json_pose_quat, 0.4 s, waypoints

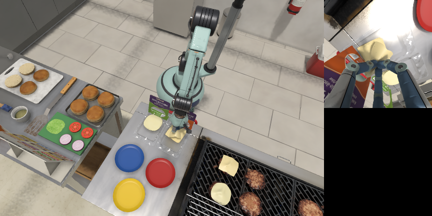R 281 -191 99, 0 0 -100, -35 -94 0, 1, tips 0 -9 144, 5 3 142, -8 6 144. Base. Camera 727 -507 1121, -49 24 -84, 36 93 5
{"arm": {"position": [0.281, -0.191, 0.099], "rotation": [0.002, 0.984, -0.180, 0.000], "gripper": 0.001, "thumb": [0.000, -0.009, 0.144], "index": [0.005, 0.003, 0.142], "middle": [-0.008, 0.006, 0.144]}, "base": [0.000, 0.000, 0.000]}

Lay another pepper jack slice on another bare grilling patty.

{"arm": {"position": [0.284, -0.195, 0.117], "rotation": [0.002, 0.984, -0.180, -0.002], "gripper": 0.000, "thumb": [0.000, -0.006, 0.143], "index": [0.002, 0.001, 0.141], "middle": [-0.002, 0.001, 0.141]}}
